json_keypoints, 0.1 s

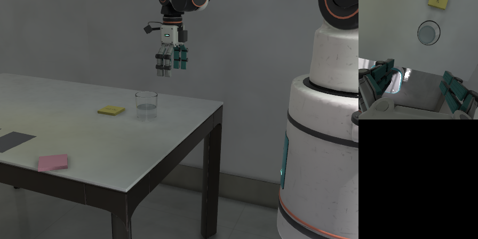R 585 -367 834, -1 0 -100, 0 -100 0, 120. Camera 44 857 1146, 36 -87 -34, -92 -39 1
{"arm": {"points": [586.8, -367.9, 954.0, 585.4, -297.4, 834.3, 585.3, -437.3, 833.8]}}

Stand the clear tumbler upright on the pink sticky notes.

{"arm": {"points": [636.7, -376.7, 936.2, 636.5, -306.7, 816.2, 636.5, -446.6, 816.1]}}
